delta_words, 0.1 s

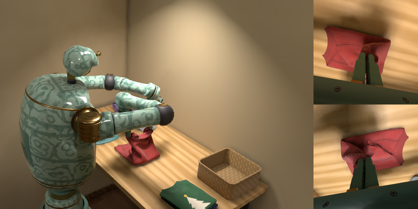R -99 881 1508, 11 99 10, -66 0 75, 2. L 13 880 1604, 0 100 0, 64 0 -77, 4. Base. Camera 1041, 2 42 91, 100 -6 0

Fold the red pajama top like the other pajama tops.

R left 2 down 1 away 1 tipaway 0 close 2 L left 1 down 1 away 2 tipaway 0 close 4 B500500500
